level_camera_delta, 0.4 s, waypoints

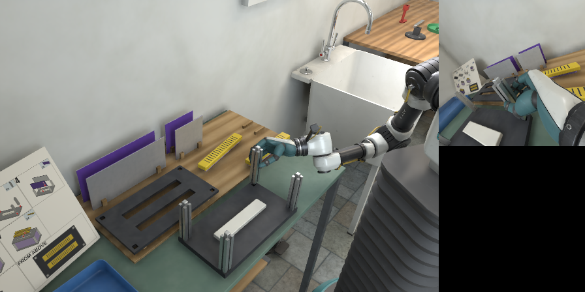R 150 768 957, -67 33 -66, -73 -16 66, 19, tips 16 29 124, 21 64 125, 4 62 125, -12 59 122, -27 60 109. Base. Camera 1742, 2 60 80, 100 -4 0

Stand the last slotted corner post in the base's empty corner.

R500511499500500500485t499516495i500491497m500496498r500495498l500500500 B500500500
